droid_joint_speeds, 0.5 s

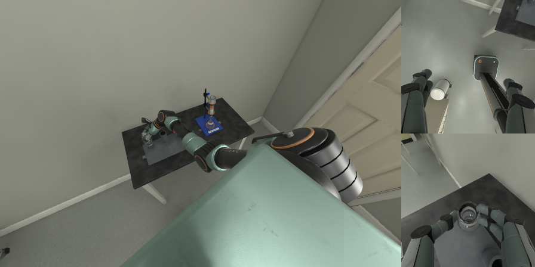R joints 33 -3 55 34 -60 33, 697 -90 140, 47 53 -71, 75 -67 0, 31, tips 0 -24 145, 12 24 146, -12 24 146. L joints 14 125 138 -55 76 -51, 314 327 484, 0 0 -100, 0 -100 0, 126, tips 0 75 145, 12 -74 147, -12 -74 147. Torso joints 796. Base. Camera 111 -45 799, 47 -38 -80, -63 -78 0

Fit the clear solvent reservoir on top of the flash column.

[-0.02, 0.00, 0.30, -0.07, -0.23, 0.17, 0.88, 0.000, 0.009, -0.003, 0.000, -0.006, -0.002, 0.000, -0.006, -0.001, 0.01, -0.01, 0.00, -0.01, 0.01, 0.01, 0.00, 0.000, 0.000, 0.000, 0.000, 0.000, 0.000, 0.000, 0.000, 0.000, 0.000, 0.000, 0.000, 0.000]
